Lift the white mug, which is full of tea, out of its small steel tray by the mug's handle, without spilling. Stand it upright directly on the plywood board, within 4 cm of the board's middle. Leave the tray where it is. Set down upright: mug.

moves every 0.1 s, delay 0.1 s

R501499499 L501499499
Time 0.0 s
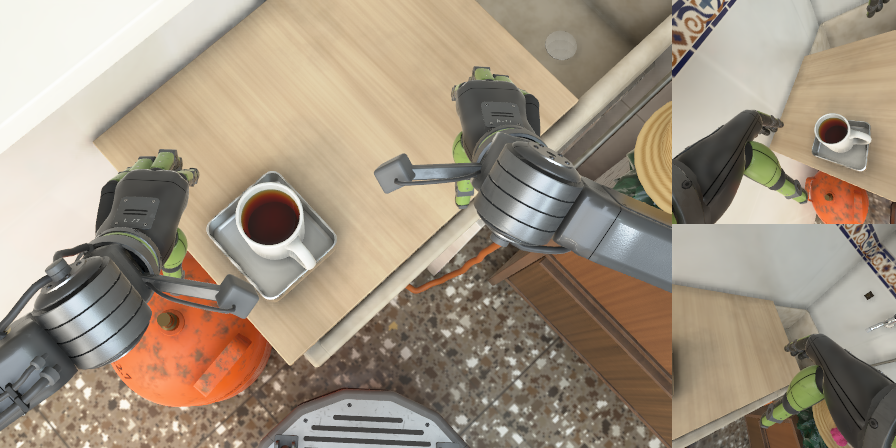C578 R536685313501600499505500600096t515488623i521606624m504606625r487607622l472604602e604658261 L462683290501600499496499400096t515512623i521394624m504394625r487393622l472396602e402632216

hold
Ri501500500r500489501l500498501
Ri502500500m501500500r500458494l502476507
Ri502500500m502500500r502437467l506446496
Rm502500500r503451448l507440468
Rl505463455
Rl501490466
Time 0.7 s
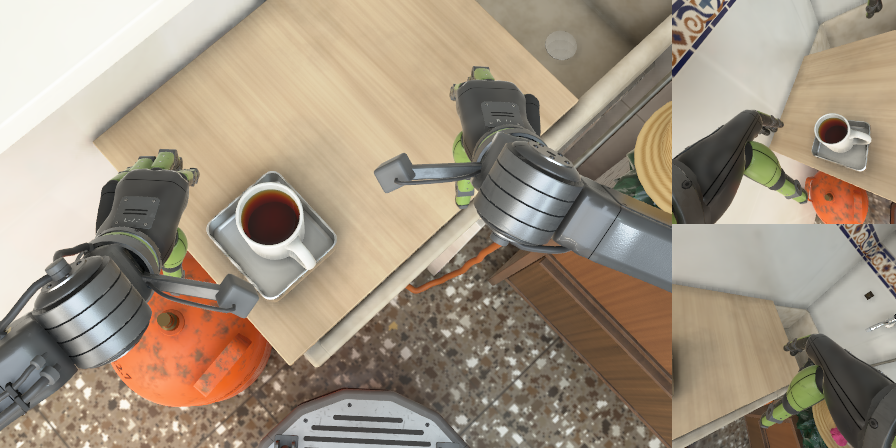C578 R536685313501600499505501600096t515488623i523605624m506606625r489542589l477548596e604658261 L462683290501600499496499400096t515512623i521394624m504394625r487393622l472396602e402633216

Rl500500486
Rt500501500i500499500m500499500r500501495l500501494
R499501497499499502500t500512501i500487501m500488500
R496503495496498504500i500492501
R493507493493496507500t500507501i501494500m500490500r500500499
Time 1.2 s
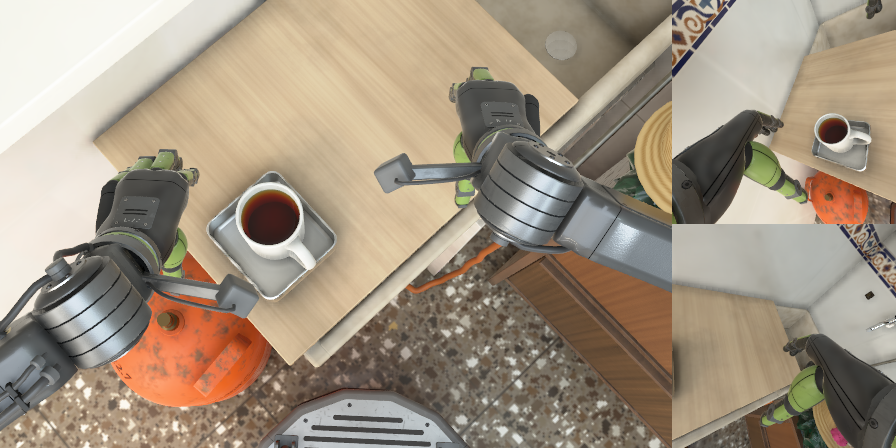C578 R536685313500600499504501600095t515491624i523601625m506603625r490540567l479539560e604658261 L462683290501600499496499400096t515512623i521394624m504394625r487393622l472396602e402633216

R490510490490494511500t500502500m501500500
R488512489488493513500t500508501i500495501m500497500r500500499l500500499
R487510488488493513500t500501500i500499500m500499500r500499500l501500500
R487508488488493513500t500507501i500496501m500495500r500500499l500500499
R488504488488494514500t500499500i500502500m500499500r500500501l500500501
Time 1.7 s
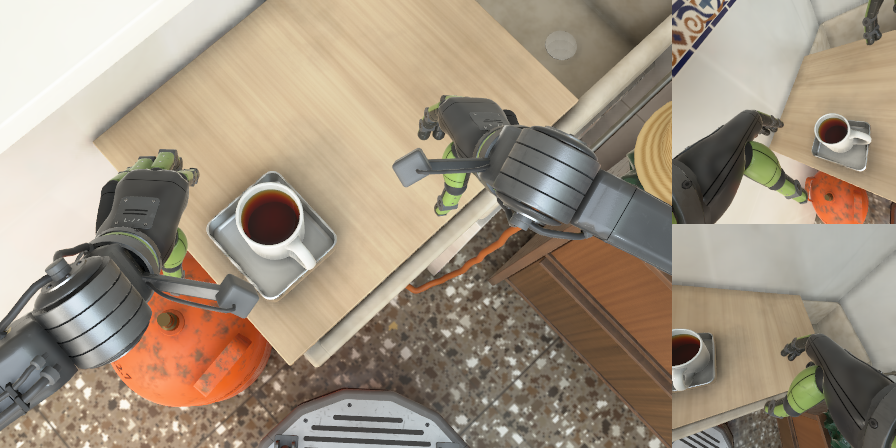C578 R529690307482596480492519598075t515503625i524593626m506593625r490540566l479539559e605666262 L462683290501600499496499400096t515512623i521394624m504394625r487393622l472396602e402633216

R489502488488495514500t500505500i500498500m500497500r500500499l500500499
R489502488488495514500t500509500i499496500m500496500r500500497l501500497
R489502488488495514500t500510500m500495500
R489501488488496515500t500493499i500502499m500503500r500500501l500500501
R490501489489497515500l500500502
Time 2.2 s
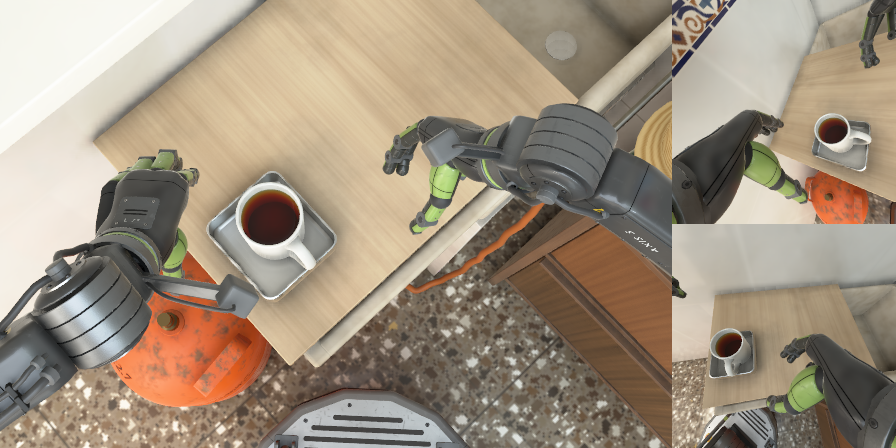C578 R521692300463582457475536590061t515512625i523589626m506588625r490540563l479539557e607675263 L462683290501600499496499400096t515512623i521394624m504394625r487393622l472396602e402633216

R491501489489498515500
R491501489489498515500l500500501
R491501489489498515500t500499500
R492502490489499516500
R493502491489500516500
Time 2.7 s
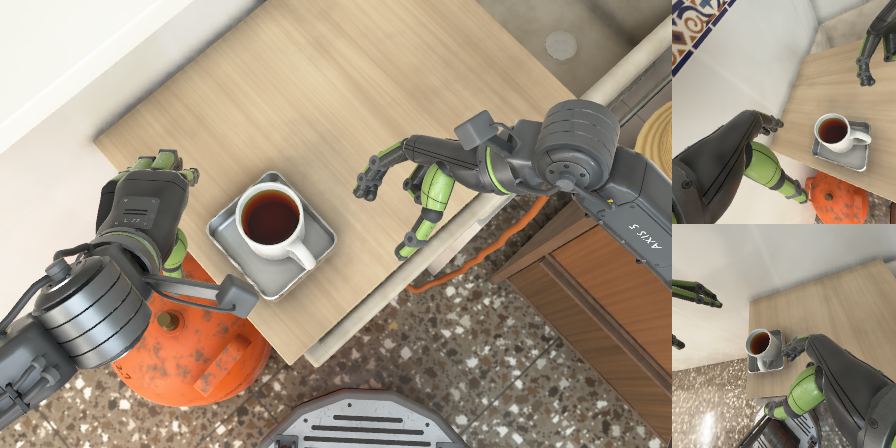C578 R515692294445558440460545580076t515501624i524592625m506592625r490540566l479539559e608686262 L462683290501600499496499400096t515512623i521394624m504394625r487393622l472396602e402633216

R494504491489500515500
R494507491489500515500
R495511492489501516500
R496514493489502516500
R495519494490503514500
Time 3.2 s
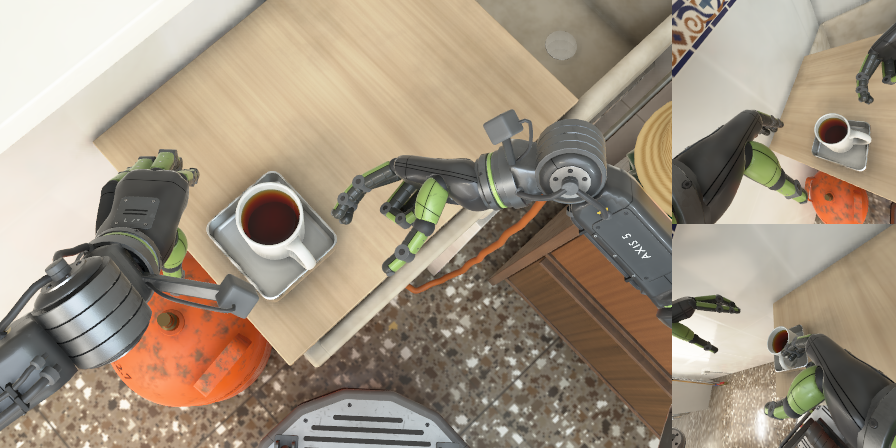C578 R511695290432527431447547571076t515501624i524592625m506592625r490540566l479539559e609701259 L462683290501600499496499400096t515512623i521394624m504394625r487393622l472396602e402633216

R492525495492502511500
R490528496495501507500
R490527498
R493519499
hold
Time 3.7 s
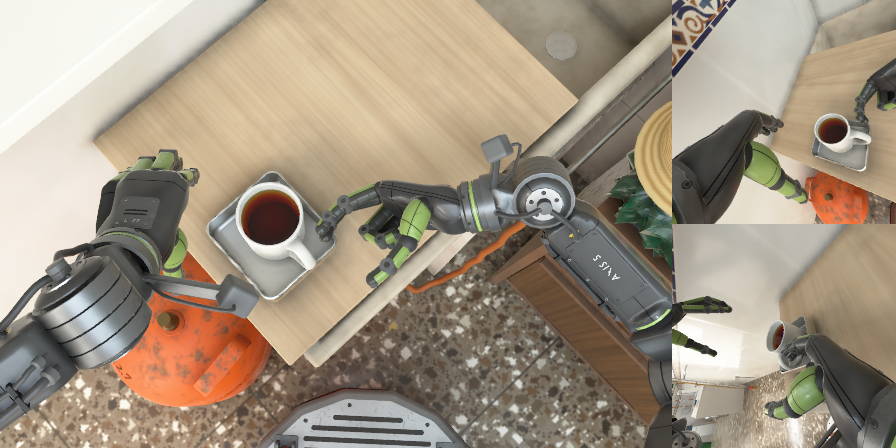C578 R506707288428506431441545566076t515501624i524592625m506592625r490540566l479539559e608716253 L462683290501600499496499400096t515512623i521394624m504394625r487393622l472396602e402633216

hold
hold
hold
hold
R502498498
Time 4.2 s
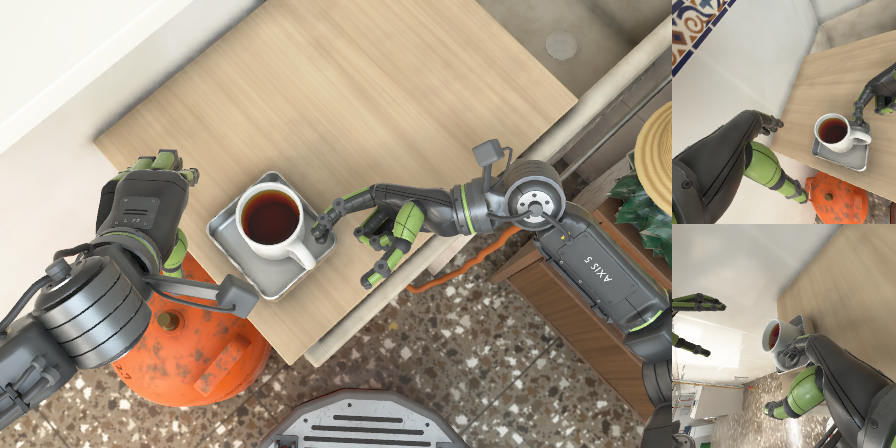C578 R505709288428506431441545567076t515501624i524592625m506592625r490540566l479539559e607717253 L462683290501600499496499400096t515512623i521394624m504394625r487393622l472396602e402633216

hold
hold
hold
R499503499
R497508498
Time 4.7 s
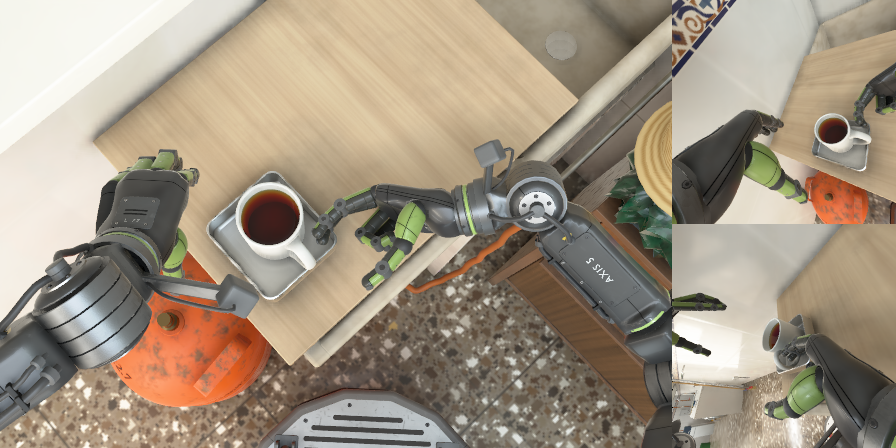C578 R505709287428506431441546567076t515501624i524592625m506592625r490540566l479539559e607717252 L462683290501600499496499400096t515512623i521394624m504394625r487393622l472396602e402633216

R495509496
R495507494
R494505492
R492502491
R492500492499499501500
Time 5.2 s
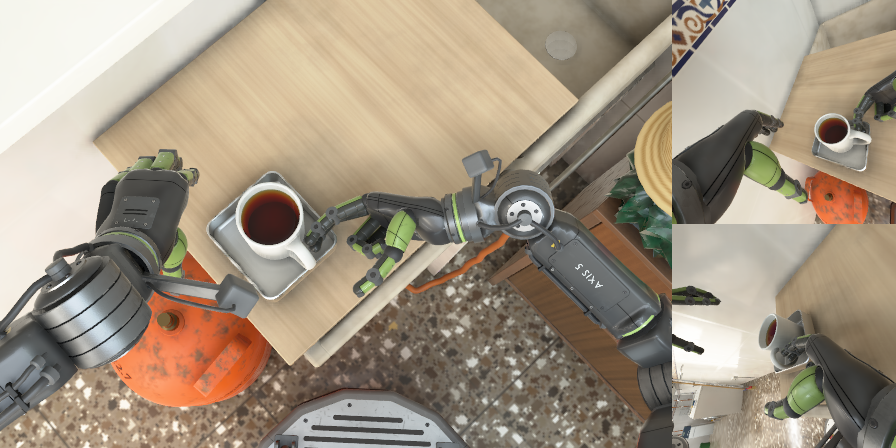C578 R503713285428506431441545567076t515501624i524592625m506592625r490540566l479539559e606719252 L462683290501600499496499400096t515512623i521394624m504394625r487393622l472396602e402633216

R492500491499497501500
R492500490499496501500
R493499489499496501500
R494499489498496502500
R494498489498495502500
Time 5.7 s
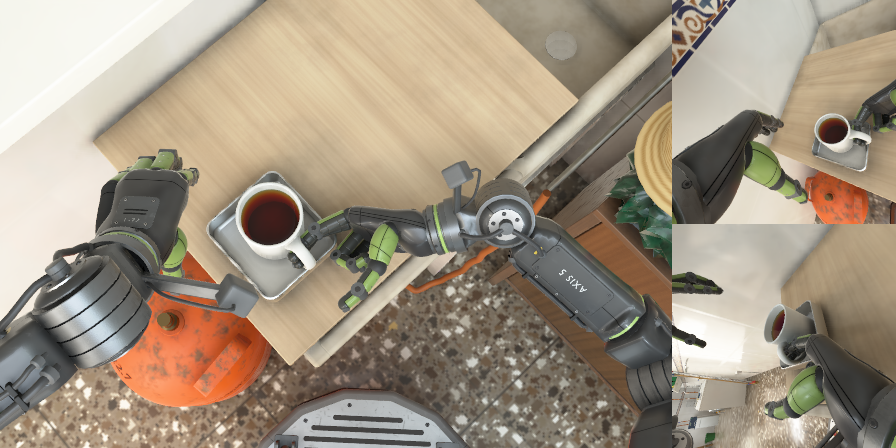C578 R498713281431504428437546563076t515501624i524592625m506592625r490540566l479539559e603721252 L462683290501600499496499400096t515512623i521394624m504394625r487393622l472396602e402633216

R494498490498496502500
R494499490499497501500
R494499491499498501500
R495499493500498500500i500500501
R496499495500499500500
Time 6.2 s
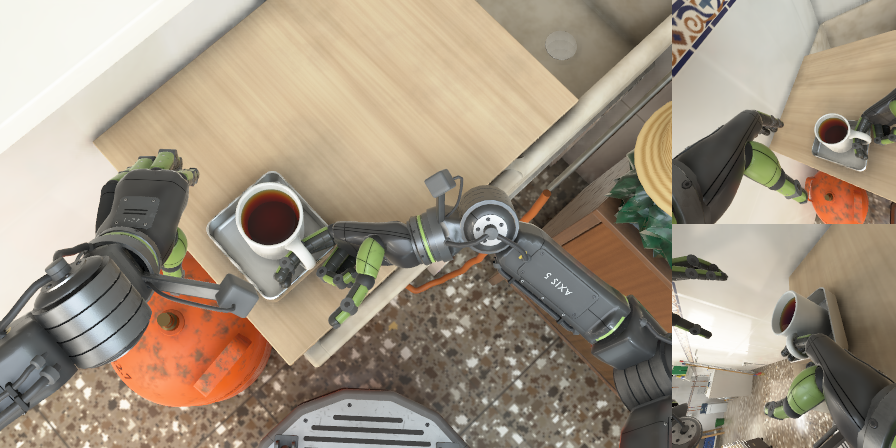C578 R495713276436500423432546557076t515501624i523592625m506592625r490540566l479539559e600723252 L462683290501600499496499400096t515512623i521394624m504394625r487393622l472396602e402633216

R498499496
Ri501499500
R501498498
hold
hold
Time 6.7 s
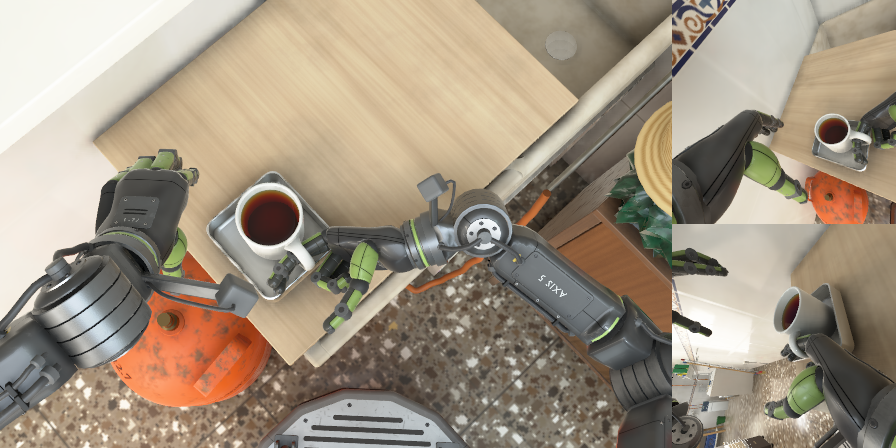C578 R493713274436500423431546556076t515501624i524593626m506592625r490540566l479539559e600723252 L462683290501600499496499400096t515512623i521394624m504394625r487393622l472396602e402632216

Rt500506500i500501500m500495500
hold
R500498499t500505500m500495500
Rt500505500m500495500
Rt500505500m500495500
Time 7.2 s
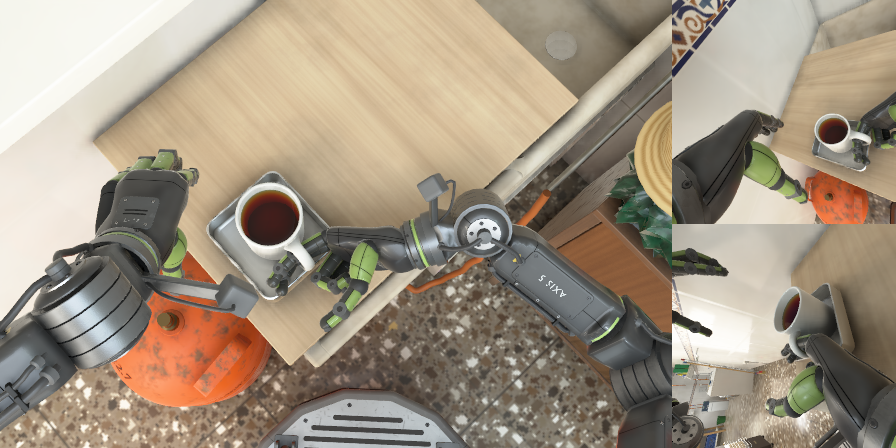C578 R493713274436500423431546556070t515506624i524594625m506588625r490540566l479539559e600723253 L462683290501600499496499400096t515512623i521394624m504394625r487393622l472396602e402633216

Rt500505500m500495500
Rt500504500m500495500
Rt500504500m500495500
Rt500504500m500495500
Rm500495500
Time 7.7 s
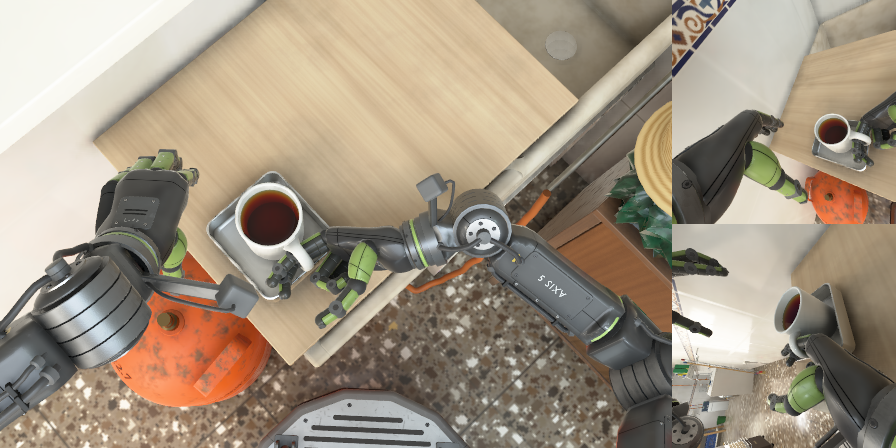C578 R493713274436500423431546556059t515513624i524594626m506580625r490540566l479539559e600723253 L462683290501600499496499400096t515512623i521394624m504394625r487393622l472396602e402633216

Rt500503500m500495500
Rt500503500m500495500
Rt500498500m500499500
Rt500506499i500496500m499496499l500500499
Rt501519497i500490501m499491497r500500497l501501498
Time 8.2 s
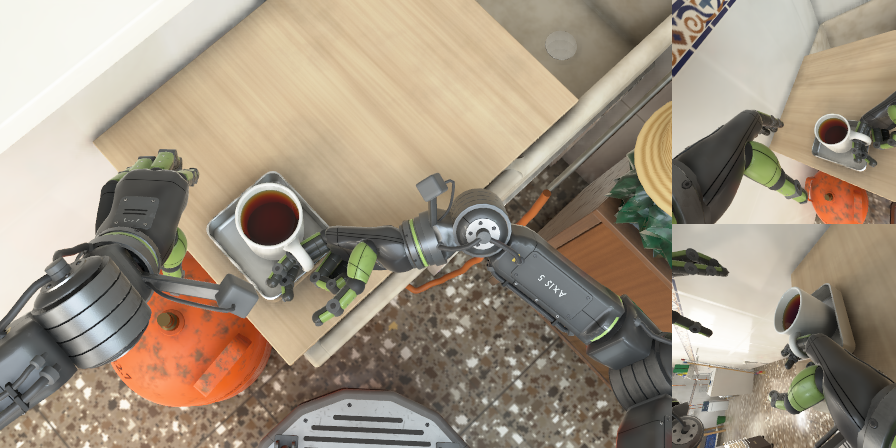C578 R493713274436500423431546556052t515517624i523593626m507575626r490540566l479539559e599723253 L462683290501600499496499400096t515512623i521394624m504394625r487393622l472396602e402632216

Rt502531492i499484500m499485495l501500497
Rt502527491i499486500m500487495r500500497l501501497
Rt502521492i500484498m500485496r500500497
Rt501513495i500485497m499486497r500500497l500500498
Rt501508498i500487497m499488498r500500497l500500498
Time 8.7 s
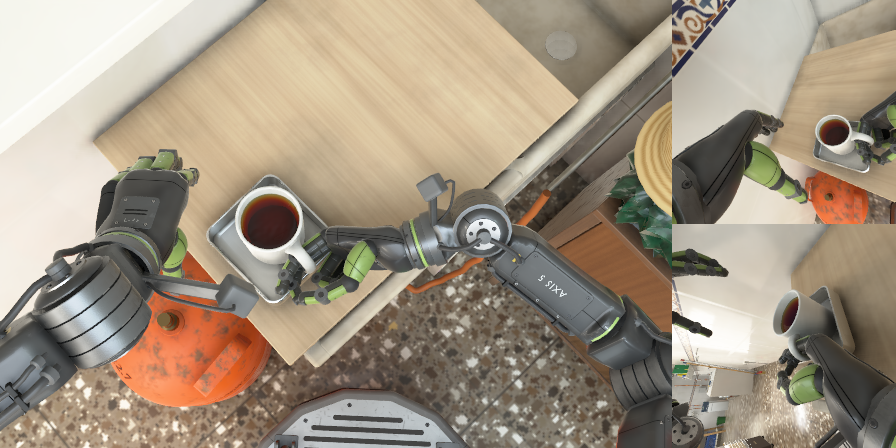C578 R493713275436500423432546556002t518550615i522575626m506559620r490540562l479540556e600723253 L462683290501600499496499400096t515512623i521394624m504394625r487393622l472396602e402632216

Rt500507499i500491498m499489498r500500497l500500498
Rt500506499i500494499m500490498r500501497l500501498
Rt499501501i500497499m500493499l500501498
Rt498496503i501500500m500496500r499501497l500501498
Rt497489506i501503501m500499502l500501498
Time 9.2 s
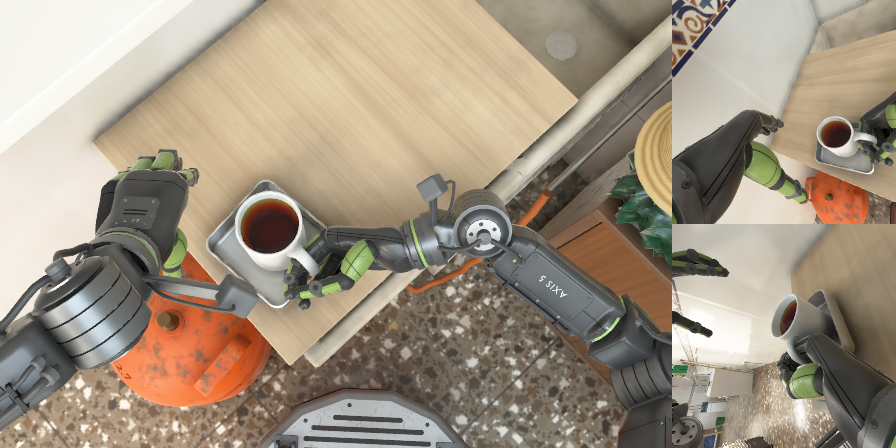C578 R493713274436500423432546557000t519556615i522563624m506550621r491541558l479541552e600723253 L462683290501600499496499400096t515512623i521394624m504394625r487393622l472396602e402632216

Rt497484508i501507502m500502503r500501498l500501498
Rt497485506i501506501r500502500l500501500
Rr500501502l501499502
Rt499502499i501500500m499495498r500500504l501499503
Rt502517493i500494498m499489494l501499503
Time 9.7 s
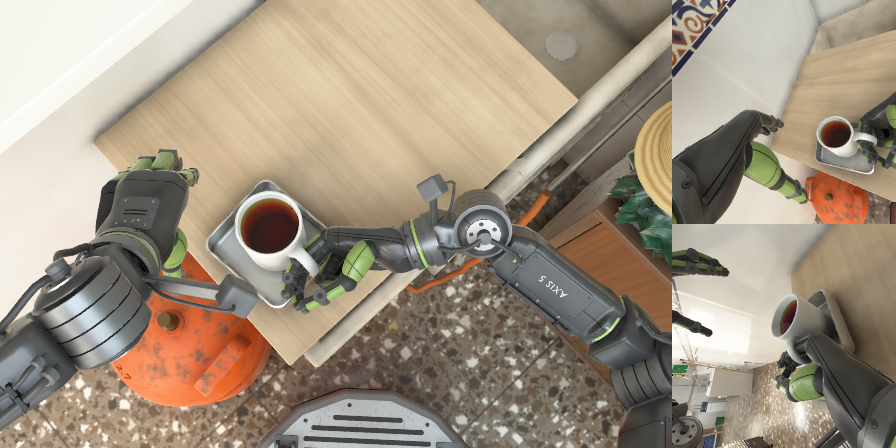C578 R493713274436500423432546557005t516541623i523568625m507555625r490542556l478542551e600723253 L462683290501600499496499400096t515512623i521394624m504394625r487393622l472396602e402633216

Rt504528486i499488496m498484491r500500501l500500501
Rr499501498l500501499
Rt500511494i500496499m498490495l500501498
Rt498503499i500499500m498495499r500501497l500501498
Rt497494502i500503501m498499501l500501498
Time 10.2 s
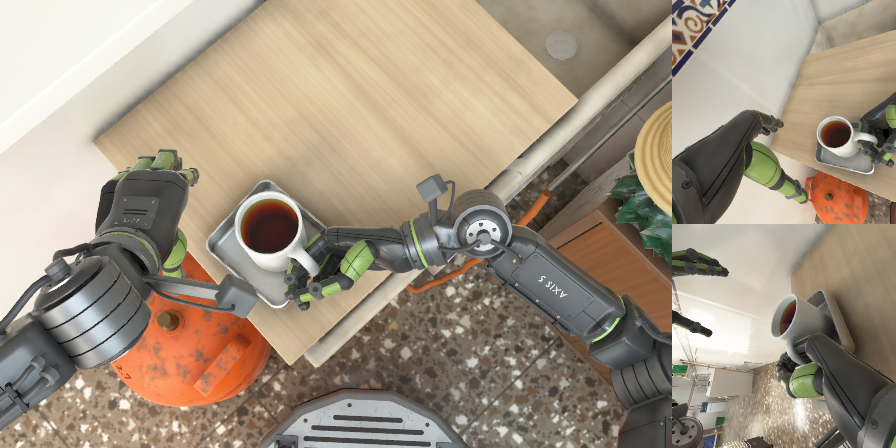C578 R493713274436500423432546557000t519553618i523562623m507548622r490543557l478542552e600723253 L462683290501600499496499400096t515512623i521394624m504394625r487393622l472396602e402633216

Rt497488504i501506502m499502502r500501498
Rr499500500l500499500
Rm500500501r500499502l501499502
Rt499503500i501500499m500495498r500498504l501498503
Rt501517493i500493497m499489494l501499503
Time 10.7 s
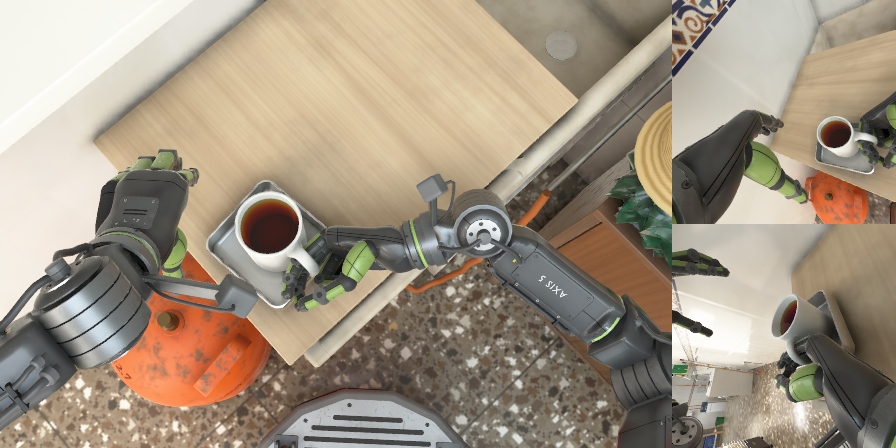C578 R493713274436500423432546557002t516542622i523566625m506553625r490543556l478542551e600723253 L462683290501600499496499400096t515512623i521394624m504394625r487393622l472396602e402633216

Rt503528486i499488496m498483491r500500501l500500501
Rt502522489i499492498m498485492r500501498l500501498
Rt500508496i500498500m499491496
Rt498498500i501502501m499497499r500501497l500501498
Rt497490503i501506501m499501501l500501498
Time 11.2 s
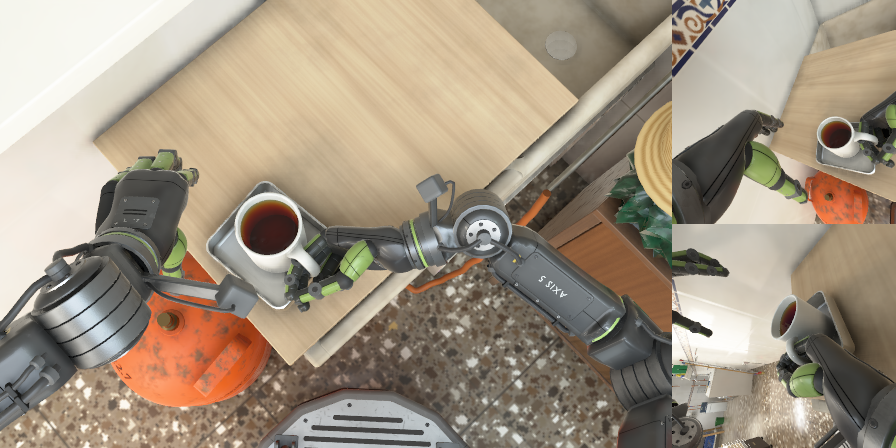C578 R493713274436500423432546557000t518553619i522562624m506548623r490542557l478541552e600723253 L462683290501600499496499400096t515512623i521394624m504394625r487393622l472396602e402633216

Rt497489503i501507501m500501501r500501498
Rr500500501l501499501
Rt498494502i501505501m500499500r500499503l501499503
Rt499503499i501501500m499496498r500499504l501498504
Rt501517493i500494498m499489495
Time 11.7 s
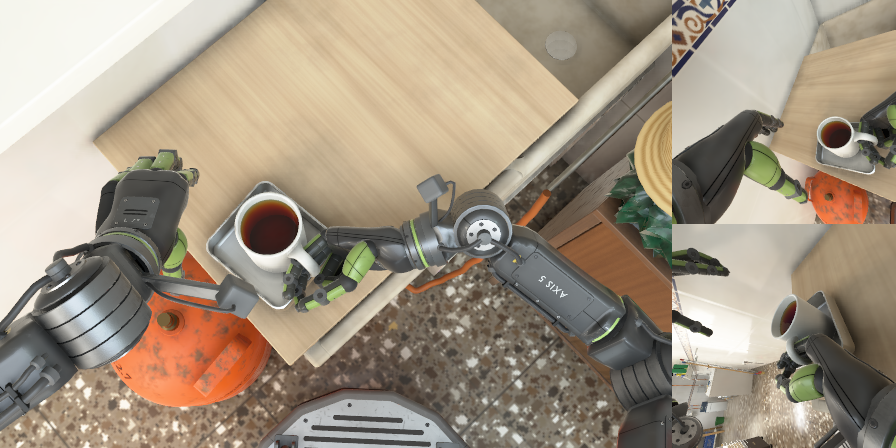C578 R493713274436500423432546557002t516542622i522566625m506552625r490542557l478541552e600723253 L462683290501600499496499400096t515512623i521394624m504394625r487393622l472396602e402633216

Rt503527486i499487496m498484491r499500500l501500500
Rt502521489i500491497m498486492r500501497l500501498
Rt499509496i500498500m498491496
Rt498500500i501502501m498496499l500500498
Rt497492503i501506501m499500501r500501498l500501498
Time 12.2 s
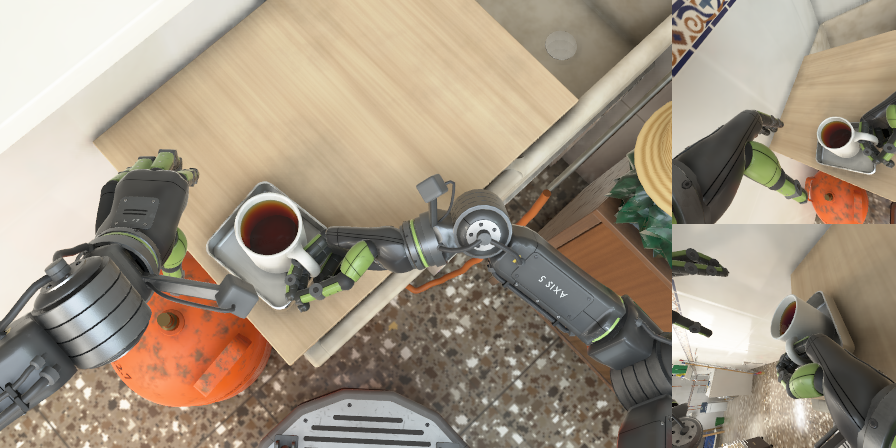C578 R493713274436500423432546557000t518552619i523561623m507548623r490543557l478541552e600723253 L462683290501600499496499400096t515512623i521394624m504394625r487393622l472396602e402633216

R501500499t497490503i501507501m500500501
Ri501506501r499500501l500500501
R500500500t498494502r500499503l501499503
R499501500r500498503
Rt500510497i501498499m499492496r500499503l501499502
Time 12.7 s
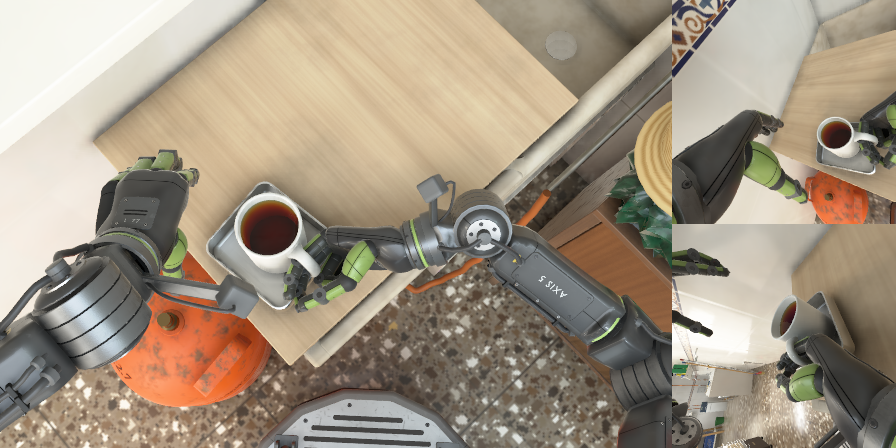C578 R493713274436500423432546557000t516543622i522564625m506551626r490543557l478541552e600723253 L462683290501600499496499400096t515512623i521394624m504394625r487393622l472396602e402633216

R499501501t502523489i500491497m499486492r500500501
Rt503527486i500489496m499483490r500501499l500500499
R499502501t500514493i500495499m499488494r500501497l500501498
Rt499503498i501500500m499494498
R499502501t497495502i501504501m499499501r500501498l500501498
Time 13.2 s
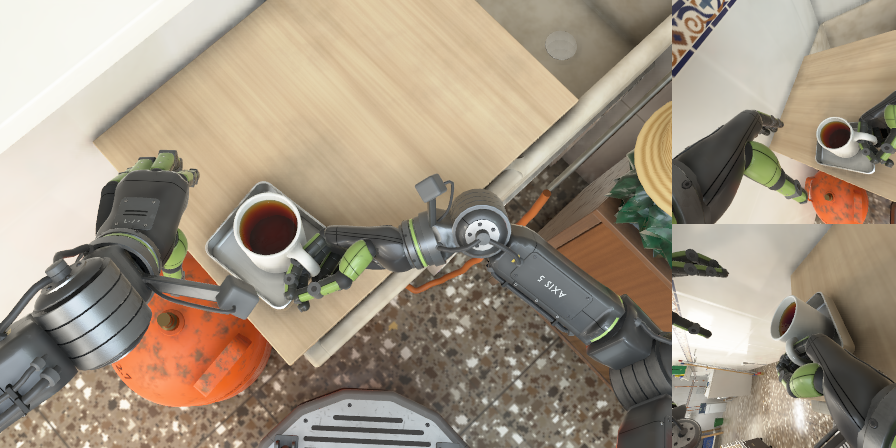C578 R493713275436501423432546557000t518553619i523561624m506546623r490542558l479541553e599723253 L462683290501600499496499400096t515512623i521394624m504394625r487393622l472396602e402633216

Rt496489503i501507501m499503501r500501498l500501498
R498502501t497490503m500502501r499500500l500501500
R498503501r500499502l501499502
Rr500499503l501499503
R499502500r500499503l501499503
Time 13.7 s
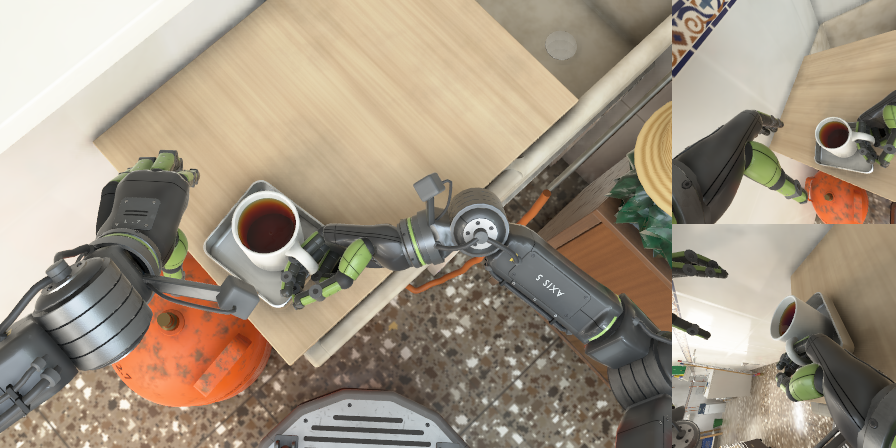C578 R492713275436501423432546558000t516544622i522564624m506551625r490543557l478542551e599723253 L462683290501600499496499400096t515512623i521394624m504394625r487393622l472396602e402633216

R499502501t500510496i500498499m499492496r500499502l500499502
R498502501t502523489i500491497m498486492
R498502501t503527485i499489496m498483490r500501498l500500499
Rt500516492i500496499m497488494r500501497l500501498
R499501500t498507497i500501501m497493497
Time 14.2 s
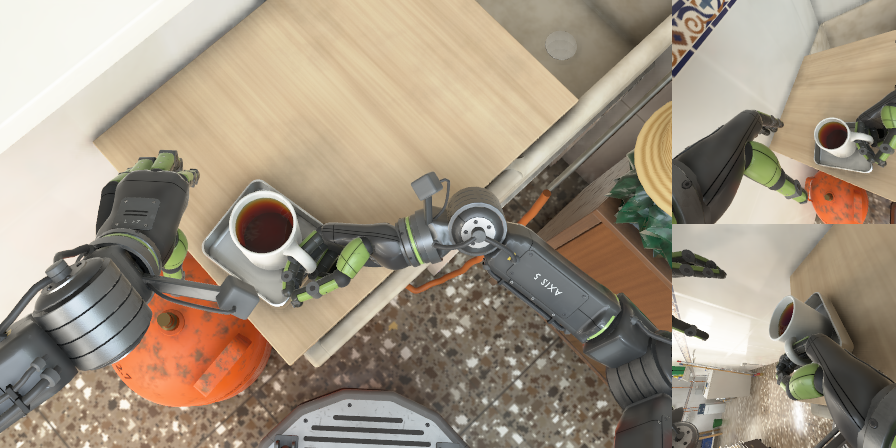C578 R492714276436501424432546558000t519549620i523559623m508549624r490542559l478540554e598723253 L462683290501600499496499400096t515512623i521394624m504394625r487393622l472396602e402633216

R499500499t496498500i500504501m497498500r500501497l500501498
Rt496492502i500507501m497501501l500501498
Rr500500499l500500499
R500500499i501505501r500499502l501499501
R501500499501499502500t499503499i501502500m500495498r500499504l501499503
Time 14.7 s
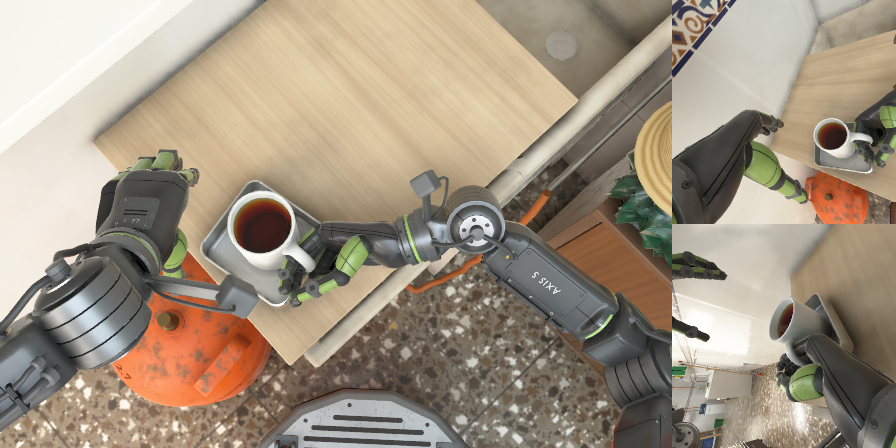C578 R491713276436501424432546558000t516545621i522563624m505551626r490543556l478542551e598723254 L462683290501600499496499400096t515512623i521394624m504394625r487393622l472396602e402633216

R501500498504499504500t501517493i500495498m499488494
R501500498506499507500t503527486i500489496m498483490r500500501l500500501
R501499498508500508500i500490497r499501499l500501499
R501498497509502508500t501510495i501494499m500488495r499501498l500501498
R500496497509504509500t498502499i500499500m498495498
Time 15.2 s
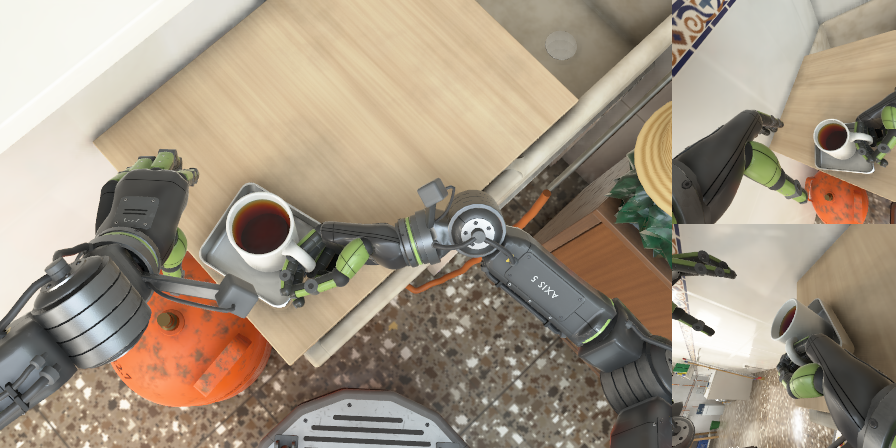C578 R491714276435502424429535561000t518554618i522561623m506546623r490542558l478541553e598726251 L462683290501600499496499400096t515512623i521394624m504394625r487393622l472396602e402633216

R499496497509505508500t496495502i500503501m497499501r500501498l500501498
R499495497510506508500t496489504i501505502m498502502r499501499l500501498
R499493498510507508500i501504501r499501502l501500500
R499492498510507507500r499500504l501499502
R499491498510505506500t498496501m500498499r500500505l501498503e502504495
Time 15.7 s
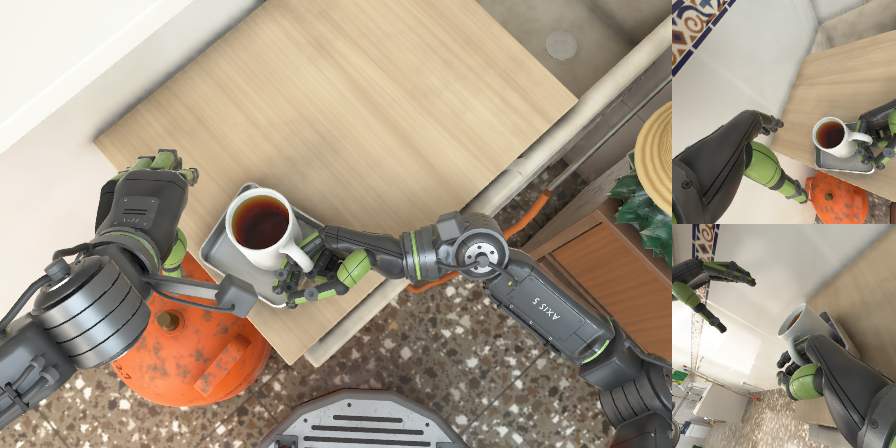C578 R490713275428505431432515572000t516546621i522568626m505549626r490542553l478542550e599731246 L462683290501600499496499400096t515512623i521394624m504394625r487393622l472396602e402632216

R499489498510504506500t500510496i500492498m500491495r500500505l501499503e501503497
R500487499508502505500t502523489i500486496m499485491
R501487499506501504500t503527485i499483495m499482489r499502502l500501500
R501486499t500514492i500491498m498487493r499502499l500500498
R501487498t497503498i500497500m497494497r499501498l500501498
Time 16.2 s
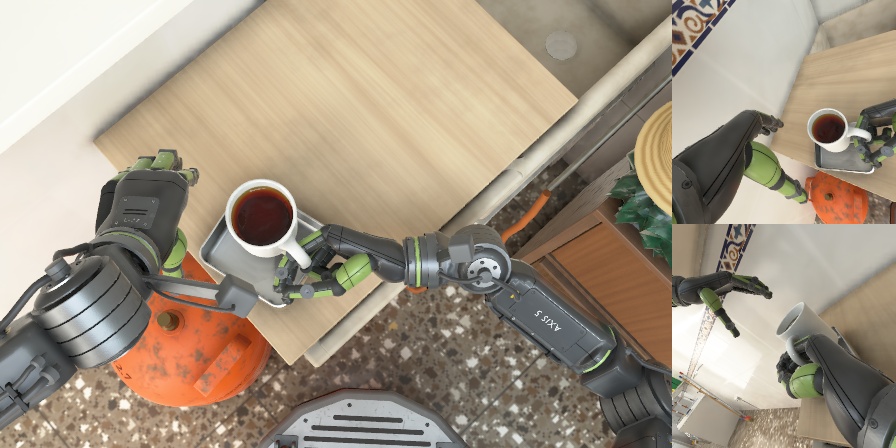C578 R489708275423507436436500577000t519553618i523562623m507547624r491541556l479541553e599733245 L462683290501600499496499400096t515512623i521394624m504394625r487393622l472396602e402633216

R501488499t496495502i500501501m498499501r500501498l500501498
R501491499t496489504i500504501m499502502r500502500l500501498
Rr499502504l501500500
R501497499r499501506l501499502
Rr499500507l501498503
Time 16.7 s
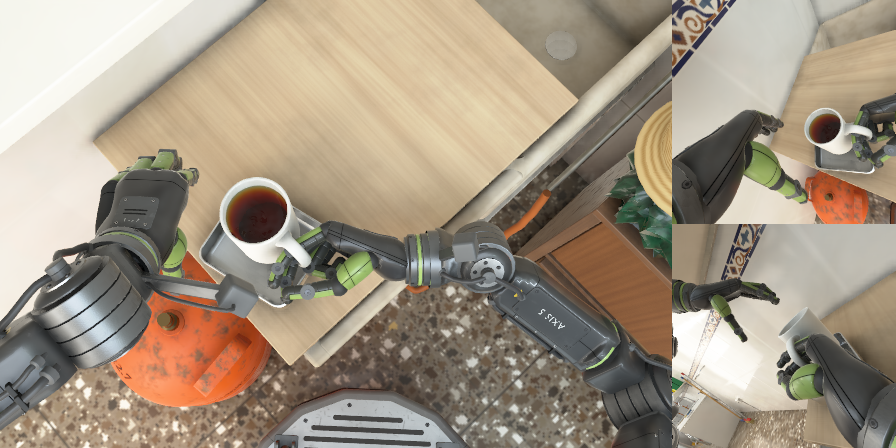C578 R489704275423507437436499577000t517548620i523568625m505548625r490542552l478542550e599731246 L462683290501600499496499400096t515512623i521394624m504394625r487393622l472396602e402633216

Rl501499503
Rt499505498i500494499m500494497r500501506l501499502
Rt501518492i499487497m499487493r500501504
Rt502528485i499482494m498482489r500502502l500500499
Rt500518491i499489497m496486492r499502499l500501498
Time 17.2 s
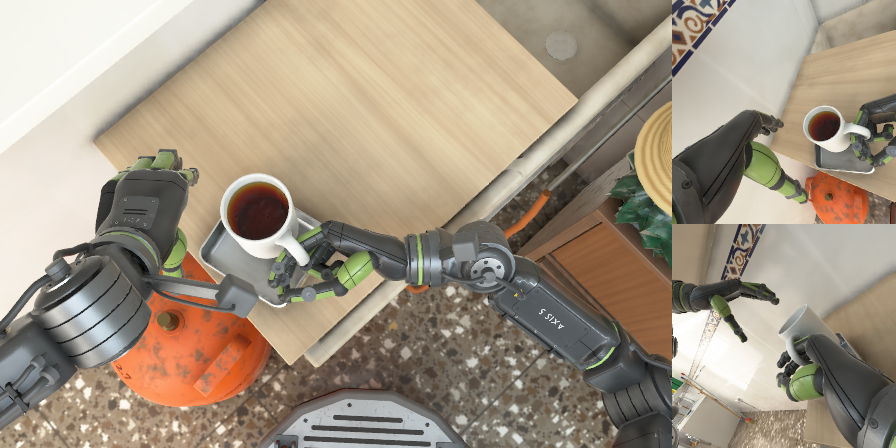C578 R489704275423507437436499577000t517547621i522565624m508551626r491540557l479540554e599731246 L462683290501600499496499400096t515512623i521394624m504394625r487393622l472396602e402633216

Rt498509496i500497500m496491496r499501498
Rt496497501i500503502m497498500r499501498l500501498
R502498501t496491502i501505501m498501501r499502500l500501498
R503498504t497491503r499502503l500500499
R506497510502501501500r500501506l501499502
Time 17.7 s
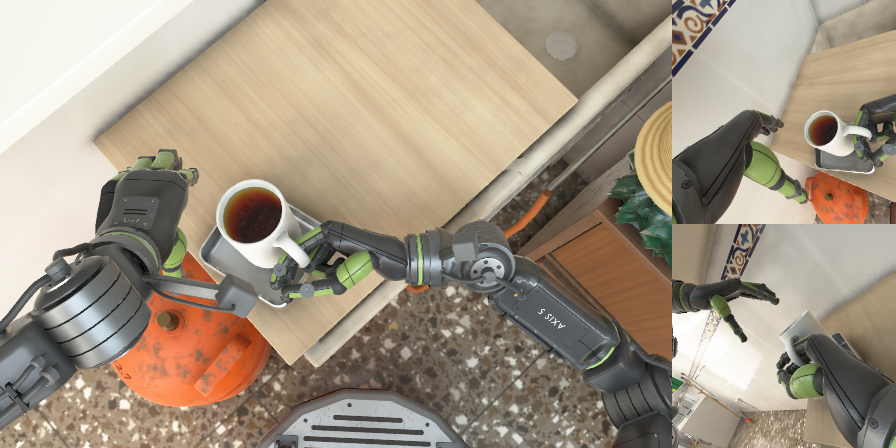C578 R489704276423507437436499577000t517549620i523566625m505548625r490541552l478542551e599731246 L462683290501600499496499400096t515512623i521394624m504394625r487393622l472396602e402633216

R509497515503503501500m500499500r500500507l501499503
R512497520503503501500t498501500i500496500m500496499l501499503
R514498525502504501500t500514494i499490498m499489495r499501505
R515498528502504501500t502526487i499484496m498482490r499502503l501500500
R516498531503504501500t503525486i499484495m499481489r499503502l501501498
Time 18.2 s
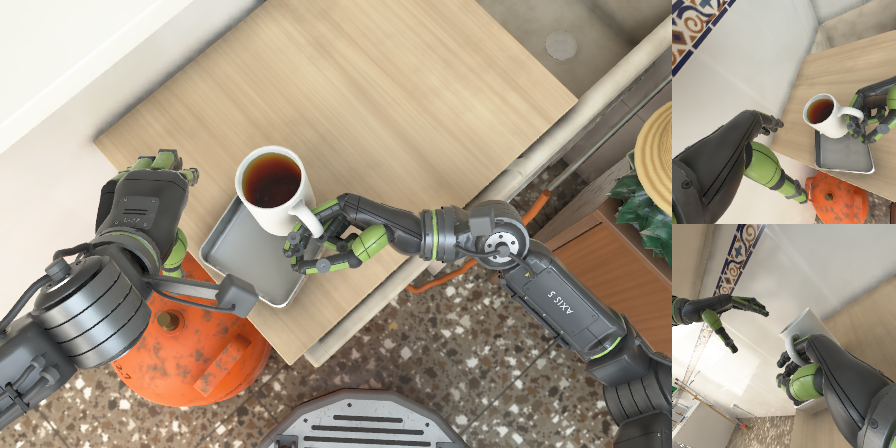C578 R494704285420507440440498580000t515547621i523567625m504552627r491540556l478540554e600730247 L462683290501600499496499400096t515512623i521394624m504394625r487393622l472396602e402633216

R517497532503504501500t500511494i500491498m499485492r499502500
R517497532503505501500t497502498i500496499m497491496r500502499l500501498
R516499530502505501500t496495502i500500501m497495499r500501499l500501498
R514502527502504501500t496487504i500504501m500500501r499502500l500501498
R513507524502503501500r499502504l501500500
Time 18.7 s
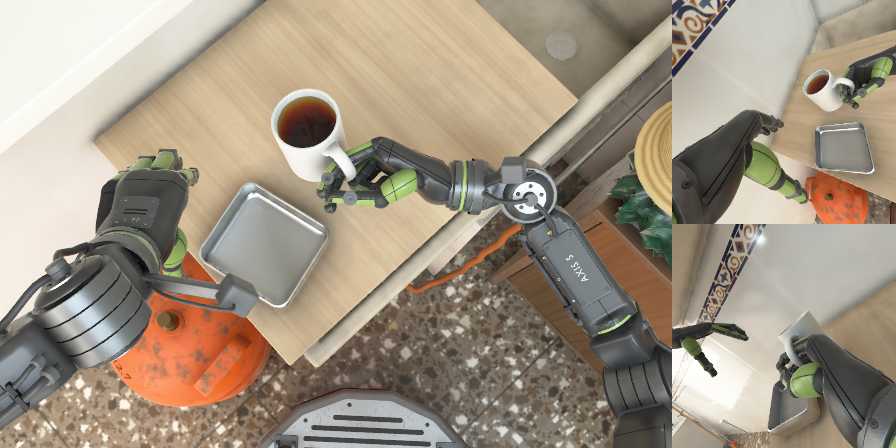C578 R502704303416507447447497584000t516555617i523563624m502547625r491541551l478542551e598727250 L462683290501600499496499400096t515512623i521394624m504394625r487393622l472396602e402633216

R511511520502503501500r499501506l501499502
R508511514t497495502r500500507l501499503
R505509507502501500500t498497502m500498499r500500507l501499503
R502508504501501500500t499501500i500496499m500495497r500501506
R500509503499501499500t500514495i499489498m499488494
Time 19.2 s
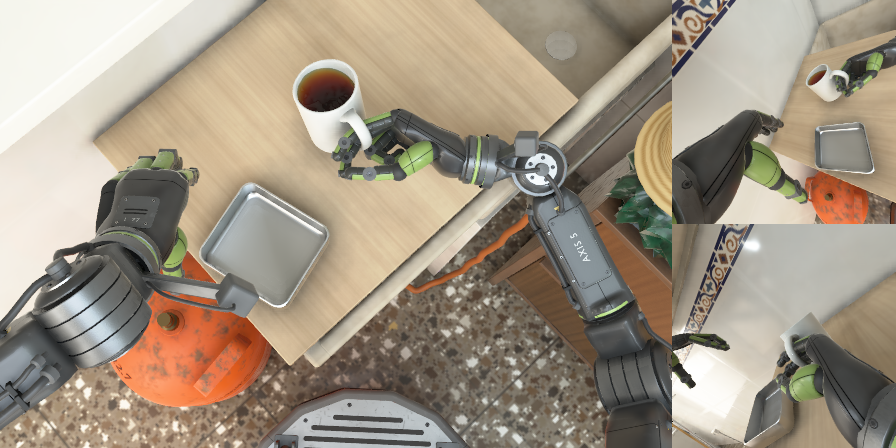C578 R507710313413507450450496587001t515544621i523569625m506552627r491540555l478541553e595727251 L462683290501600499496499400096t515512623i521394624m504394625r487393622l472396602e402633216

R500509501498500499500t502525487i499484496m498482490
R501509500497500499500t502520490i499487497m499484491r499502501l500500498
R501507499496500498500t499505498i500495499m500489495r499501499
R501505499496500498500t496496502i499500500m498495498r499501499
R501503498495500497500t496488504i500505501m499500500r499502499l500501498
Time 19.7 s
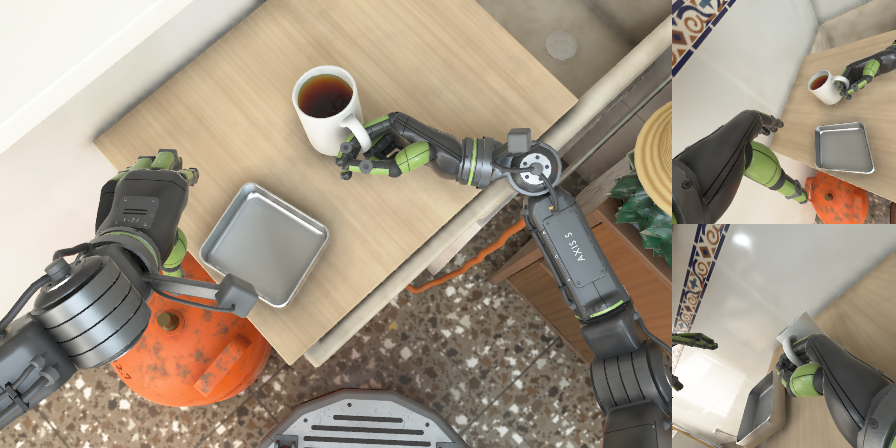C578 R507716315413506451451504587000t518555618i523562624m506548625r491540555l478541553e595728251 L462683290501600499496499400096t515512623i521394624m504394625r487393622l472396602e402633216

R501503498493500497500r499503502
R501501499491500496500r499501504l501500501
R501499499490500496500r500500505l501499502
R500497499490500496500i500499500r500500505l501499502
R500497499490500496500i500499500m500499500r500500504l501499502
